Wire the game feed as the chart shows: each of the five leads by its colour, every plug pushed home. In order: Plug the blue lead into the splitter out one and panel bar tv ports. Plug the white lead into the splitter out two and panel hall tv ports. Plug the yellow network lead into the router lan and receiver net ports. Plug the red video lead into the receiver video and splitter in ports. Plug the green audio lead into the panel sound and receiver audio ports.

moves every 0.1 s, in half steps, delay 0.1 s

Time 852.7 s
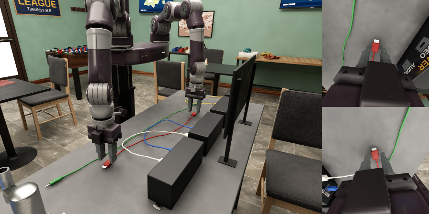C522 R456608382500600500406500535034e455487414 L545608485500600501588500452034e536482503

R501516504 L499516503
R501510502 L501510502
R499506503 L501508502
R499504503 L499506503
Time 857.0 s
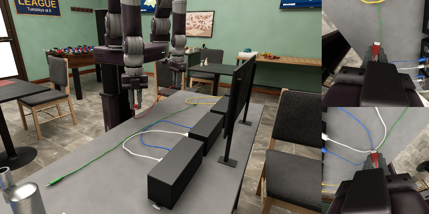C522 R478576425500600500403500478020e473450439 L524576503500600500539500408020e519450516

R588500552500466500500 L550500490500540500500e530508501
R593510548501466497500 L555512486499540498500e537520497
R598522544501466497500 L558522484499540498500e540528492
R600530539501466497500 L562528483499538498500
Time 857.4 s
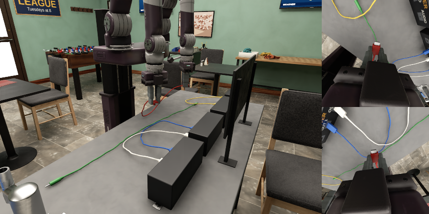C522 R496576436499600500411499454020e487450447 L534577500499600500510500401020e526452517

R603534536501466497500 L563532480501538497500
R603534536501466497500 L565534480499538498500
R599536535499466498500 L561538481499538498500
R592542529499468498500 L557542481499536498500
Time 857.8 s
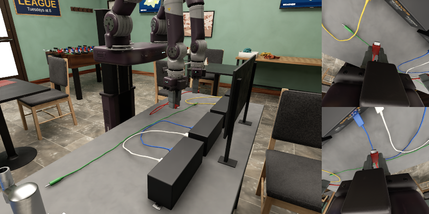C522 R518584443499600500425499433020e503458454 L548584495499600500482500402020e536460515

R581552521501470497500 L552550480499534498500
R564558512501474497500 L545556483499530498500
R551556504501478497500 L535556485499526498500
R534548500499484498500 L525546488499518498500
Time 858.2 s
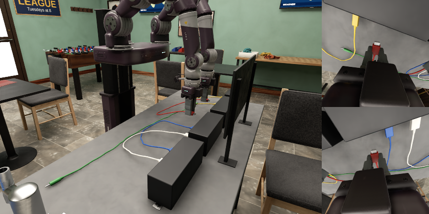C522 R535595447499600500442500419020e514471458 L560595491499600501458500409020e543473512

R521536499499490498500 L514534492497512499500
R513522500 L507520495
R506510500 L504508499
hold
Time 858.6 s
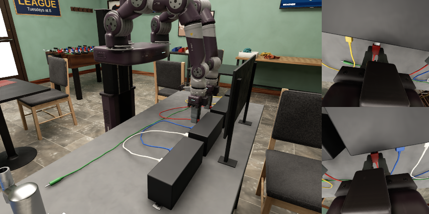C522 R540603446500600500449500414020e517480458 L564603489499600500449500414020e546481511

L498500501499500498500
hold
hold
hold
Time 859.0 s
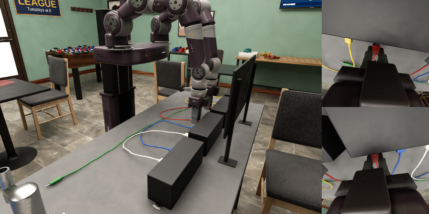C522 R541603446500600500449500414020e517480458 L564603488500600500449500414020e546481511

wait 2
R500498500 L503498501
R504500499 L506500498
R504500499 L509500496
R506500498 L509500496
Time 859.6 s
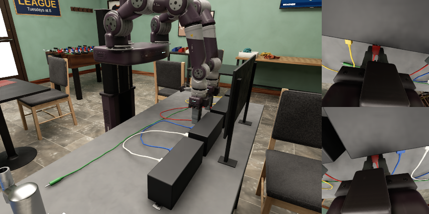C522 R541604446500600500449500414020e518481458 L565603488500600500449500414020e546482511

R507498497 L509500496
R507498497 L507500497
R507498495 L507498497
R507498495 L509498496
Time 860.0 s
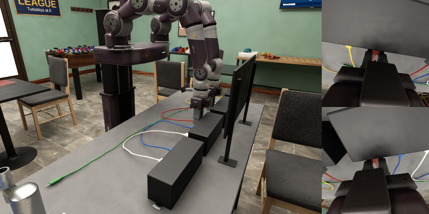C522 R543604445500600500449500414020e518482457 L567604487500600500449500414020e547483511

R511498494 L511500494
R512498493 L512498493
R514498492 L514498492
R518498491 L518500491499500498500
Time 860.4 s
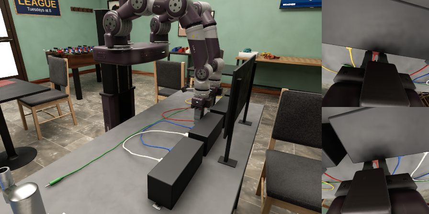C522 R543604444499600501449500414020e518483457 L568603487499600500449500414020e548484511

R520498490 L519500488
R524498489 L523500487
R527498488 L527500486
R524498489 L523500487
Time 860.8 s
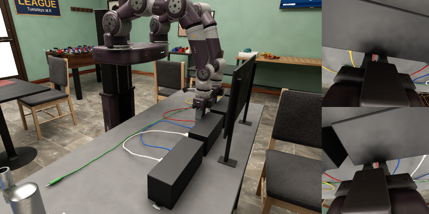C522 R545604444498600501449500414020e518484457 L569603486499600501449500414020e549485511

R524498489
hold
hold
R522498490 L521500488
R518498491 L517500489
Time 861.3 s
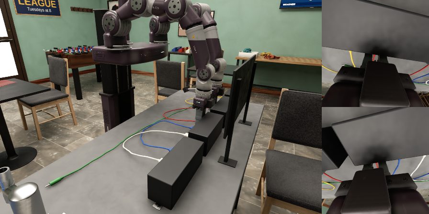C522 R545604444498600501449500414020e519484456 L569603486498600501449500414020e549486511

R515498494 L512500493
R509498496499500496514 L509500495497498497514
R506496498 L504496499
R501490502 L499490503
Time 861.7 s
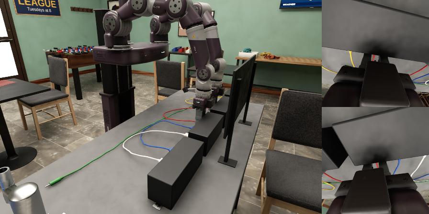C522 R546603443499600501449500414034e518483457 L570603485499600500449500414034e549485511

R488472509 L486474509
R481452511497500499500 L479454512
R476442515 L475442514
R476438515 L476440515
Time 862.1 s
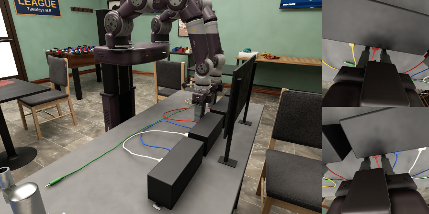C522 R543597445500600500449500414034e517477458 L568597487500600500449500414034e547479512

R481450511 L483452511
R488466507 L488466509
R493484505 L493482505
R497494503
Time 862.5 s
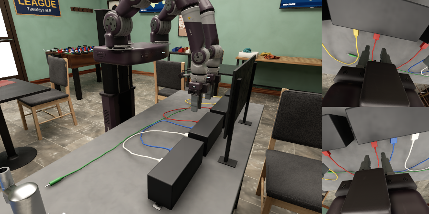C522 R540587447500600499449500414034e513467460 L564588489500600500449500414034e544469514

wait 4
R498498501
hold
hold
hold
B499496500
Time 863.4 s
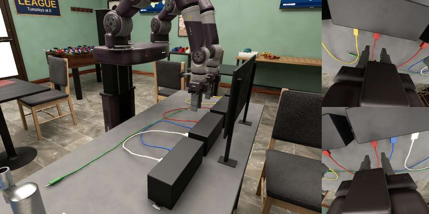C522 R540587447500600500449500414034e513466460 L564588489500600500449500414034e544468514

B496485500
B492470500
R489500493 B489458500
B486449500
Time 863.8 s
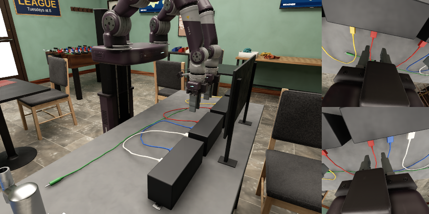C522 R536587443499600499449499414034e508466455 L560588486499600499449499414034e539468510

B485446500
B486450500
B489460500
B493472500
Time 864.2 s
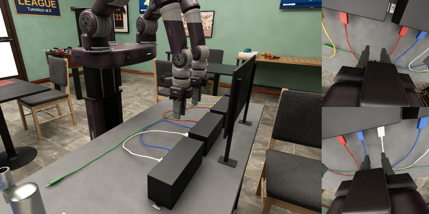C522 R518588426500600500449500414034e492466440 L542587468500600500449500414034e523468494

B497489500
hold
hold
hold
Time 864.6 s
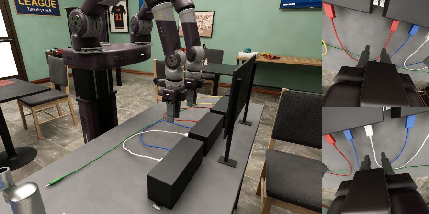C522 R513588421500600500449500414034e487466435 L538588464500600500449500414034e518468490

hold
R494498496
hold
hold
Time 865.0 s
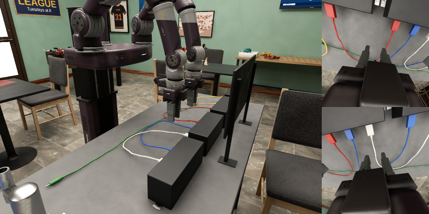C522 R513588421500600500449500414034e487466435 L538588464500600500449500414034e517468489

hold
hold
R490498495500504500491 L500498506500496500491
R478498487500510500500 L501498515500492500500
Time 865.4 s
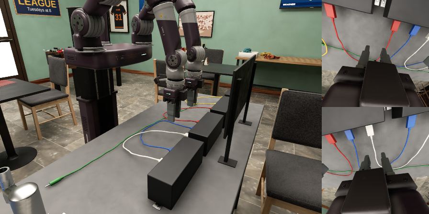C522 R514588422500600500449500414034e487466435 L538588464500600500449500414034e517468489

R464498477500518500500 L503498525500486500500
R452498469500524500500 L506498534500478500500
R440498459500532500500 L510498543500472500500
R431498453500536500500 L512498549500470500500
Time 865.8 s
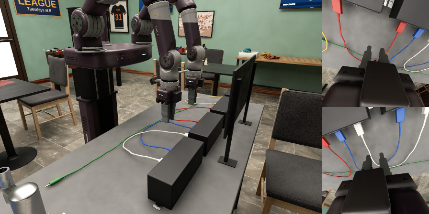C522 R506588417500600500439500421025e483465431 L539588468499600500459500409025e519467492

R428498450498538501500 L511498551500470500500
R425498449498538501500 L511498551500468500500
R426498451500538500500 L513498551500466500500
R425498449500538500500 L512498553502466499500
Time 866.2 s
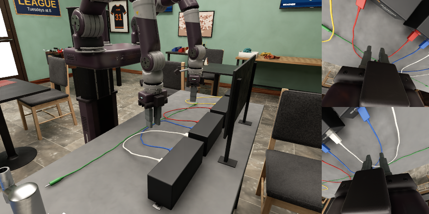C522 R492587406500600500419500441025e474463421 L542587479500600499481499402025e523465497

R427498448499538503500 L511498551502468499500
R426500451499538503500 L512500549500468500500
R427502453499538503500 L513502551500468500500
R429502454498538501500 L512502549500468500500
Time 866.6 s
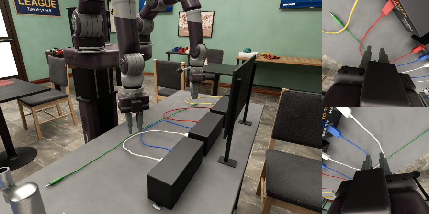C522 R476587395500600500406500466025e463463412 L544587489500600499505500400025e527464503

R431504453498538501500 L511504547500468500500
R431506453500540500500 L511506547502468499500
R434506454501538502500 L509506548502468499500
R434506454499538503500 L509506548500468500500
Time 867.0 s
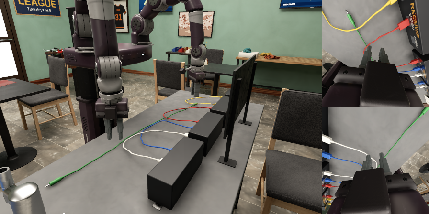C522 R461589385501600500400501494025e452464404 L547589499500600500529500404025e531464510

R434506454498538501500 L511508547500468500500
R434504454498538501500 L511508547500468500500
R434506456499538503500 L511506547500468500500
R436506456498538501500 L511506547501468497500
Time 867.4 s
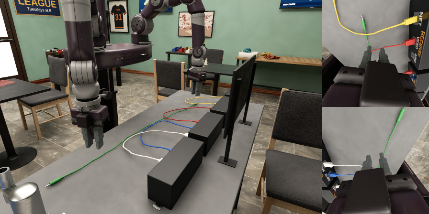C522 R447590375501600501402500522025e441467399 L550590509499600500552500414025e535465516

R436508456498536501500 L511510545501470497500
R436510456498532501500 L508512544500474500500
R440516459501528502500 L510516543500476500500
R445520461501524502500 L509520541500480500500
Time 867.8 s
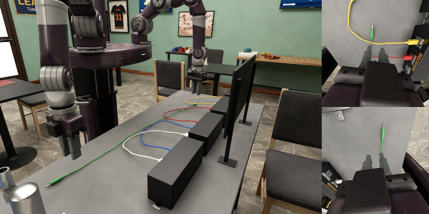C522 R433593366501600500412500547025e430471394 L552593518500600500569500428025e538467523

R451520465498518501500 L510522537500484500500
R458518473498514501500 L507520529500490500500
R470514482498510501500 L504516522500492500500
R481508488 L502510516
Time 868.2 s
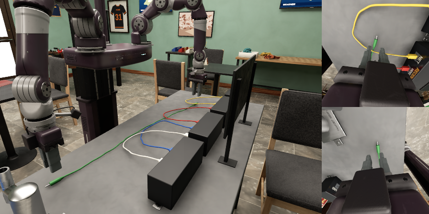C522 R422597358500600501420500560025e423478391 L554597525500600500578500437025e542471529

R490502495498502501500
hold
hold
hold
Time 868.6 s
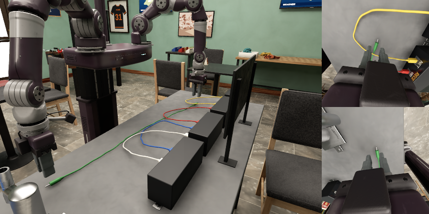C522 R420599357500600500421500562025e421480391 L555599527500600500579500439025e542472530

hold
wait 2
L498500501
hold
hold
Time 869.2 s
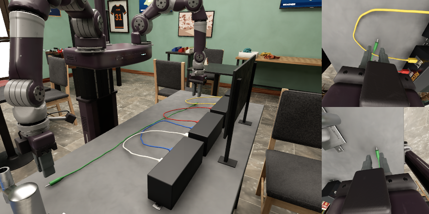C522 R420599357500600500421500562025e421480391 L555599527500600500579500438025e542472530

hold
R502504506
R504512511
R504524518
R507532523500502500500
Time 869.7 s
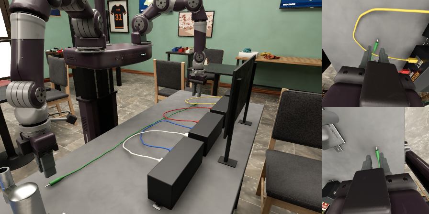C522 R420600357500600500421500562025e422480390 L554599527500600500579500438025e542472530

R508536521
R506536515
R501530508
R500524506
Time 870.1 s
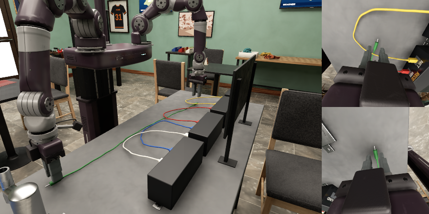C522 R422608361500600500422500562025e423486390 L554599527500600500579500438025e542472530

R499514503
R499508503
R499506503
R499506503
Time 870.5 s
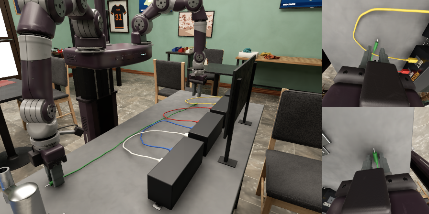C522 R422612361500600500422500562025e423490389 L554599527500600500579500438025e542472530

hold
R498504501
hold
hold
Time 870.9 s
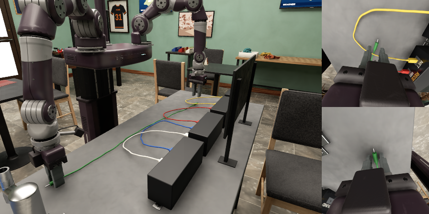C522 R422613362500600500422500562025e423491389 L555599527500600500579500438025e542472530

R499500503 L498498501
R499496503
hold
hold
R499496503
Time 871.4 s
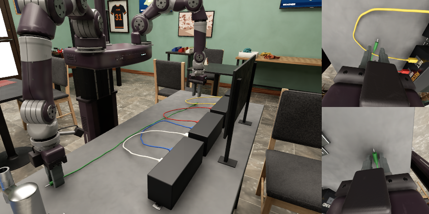C522 R422612361500600500422500562025e423490389 L554599527500600500579500438025e542472530

R501496502500500500475
hold
hold
hold
